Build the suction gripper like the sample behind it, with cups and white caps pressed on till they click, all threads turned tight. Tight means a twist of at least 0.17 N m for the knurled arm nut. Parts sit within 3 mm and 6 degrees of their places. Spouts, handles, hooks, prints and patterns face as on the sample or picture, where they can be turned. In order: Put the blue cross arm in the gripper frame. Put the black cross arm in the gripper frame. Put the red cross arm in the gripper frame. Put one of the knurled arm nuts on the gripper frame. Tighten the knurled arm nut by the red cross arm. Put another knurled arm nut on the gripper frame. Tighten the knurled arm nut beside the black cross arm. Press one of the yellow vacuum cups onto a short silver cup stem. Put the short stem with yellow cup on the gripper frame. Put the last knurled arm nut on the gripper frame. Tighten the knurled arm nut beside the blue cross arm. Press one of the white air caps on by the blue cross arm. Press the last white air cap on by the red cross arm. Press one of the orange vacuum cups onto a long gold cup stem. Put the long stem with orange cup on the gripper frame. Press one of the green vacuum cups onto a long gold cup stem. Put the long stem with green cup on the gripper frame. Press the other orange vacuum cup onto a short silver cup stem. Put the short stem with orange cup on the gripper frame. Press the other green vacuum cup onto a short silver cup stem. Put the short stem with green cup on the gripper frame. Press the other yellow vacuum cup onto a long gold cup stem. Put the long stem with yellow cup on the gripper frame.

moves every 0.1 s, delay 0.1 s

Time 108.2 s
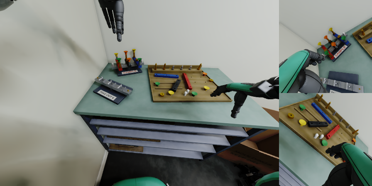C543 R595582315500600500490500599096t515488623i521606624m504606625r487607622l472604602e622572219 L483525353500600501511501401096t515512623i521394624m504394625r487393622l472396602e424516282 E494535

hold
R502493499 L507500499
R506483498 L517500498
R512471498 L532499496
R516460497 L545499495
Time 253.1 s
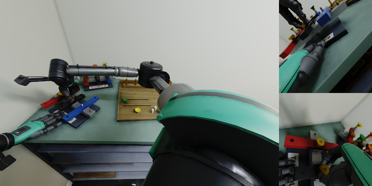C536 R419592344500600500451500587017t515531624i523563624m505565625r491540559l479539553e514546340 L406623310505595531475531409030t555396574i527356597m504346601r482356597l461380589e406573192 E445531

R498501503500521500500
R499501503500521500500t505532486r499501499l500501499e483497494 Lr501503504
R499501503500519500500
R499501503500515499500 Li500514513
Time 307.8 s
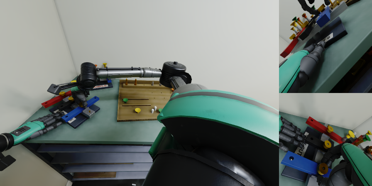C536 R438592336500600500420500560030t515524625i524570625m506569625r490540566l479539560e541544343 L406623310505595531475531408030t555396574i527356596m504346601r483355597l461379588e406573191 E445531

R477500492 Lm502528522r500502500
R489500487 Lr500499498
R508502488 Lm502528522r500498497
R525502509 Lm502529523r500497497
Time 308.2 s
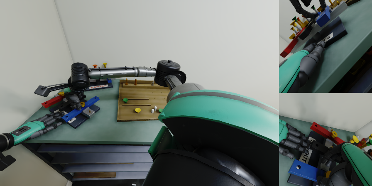C536 R435592331500600500420500560030t515524625i524570625m506569625r490540566l479539560e537544343 L406624310505595531475531408030t555396574i527356596m504345600r483355595l461379588e407573192 E445531

R527502531 Li500512512r500500501
R510503535 Lm502530523r500500502
R488503522i499495499 Lm502530524
R472501496i500498500e472498502 Lr500502503
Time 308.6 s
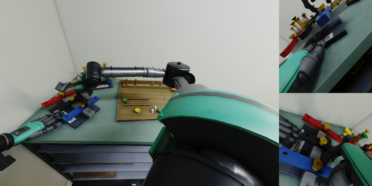C536 R439592341499600500420500560030t515524625i524570625m506569625r490540566l479539560e542544343 L406624309505595531475531408030t555396574i526356596m504346601r483354595l461379588e406573191 E445531

R471502476e469497502 Li501512512m502530523r500501502
R488501469
R507502478t509509499
R523501508t503504499
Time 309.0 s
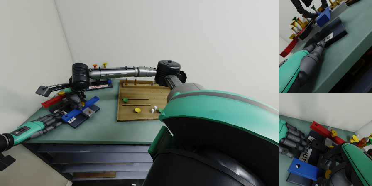C536 R435592331500600500420500560030t515524625i524569626m506569625r490540566l479539560e537544343 L406623310505595531475531408030t555396574i527356596m504346601r483354596l461379588e407573192 E445531

R527502532t501501500 Lm502530523r499501501
R511503535t499499500 Li500513512
R488503522 Ll500501501
R472502496 Lr500501501l499498497
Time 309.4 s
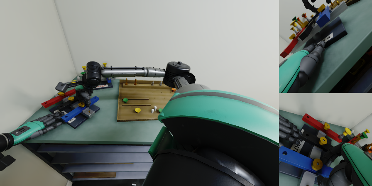C536 R439592341499600500420499560030t515524624i524570626m506569625r490540566l479539560e542544343 L406623309505595531475531408029t555396574i526357597m504346601r482355597l461379588e406573191 E445531

R471502477e469498502 Li501512512r500501501
R489501477
R507501488t509506501 Lr500501501
R511502501t511508501 Li502512511m503528522r500501501
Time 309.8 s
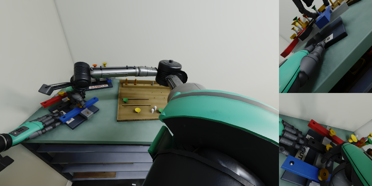C536 R435592334500600500419500559032t512522624i524569626m506569625r490540566l479539560e538543343 L406623309505595532476532409029t555396574i526357598m504347602r482355597l460379588e407573191 E445531

R508503510t504503500 Ll500498497
R502503509t502500500 Li503511511m504528522
hold
Li503511510
